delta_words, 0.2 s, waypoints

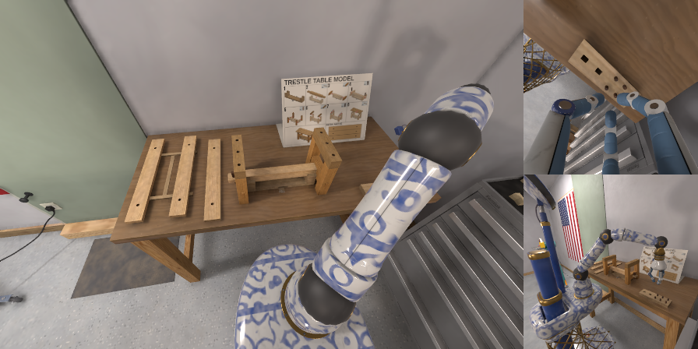R 513 503 445, -1 100 -1, 93 1 37, 23, tips 0 -19 147, 16 10 147, -17 10 147. Base. Camera 642, 0 77 63, 100 0 0

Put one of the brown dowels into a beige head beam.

R right 21 down 22 near 4 cw 12 close 1t500500500i500500500m500500500 B500500500
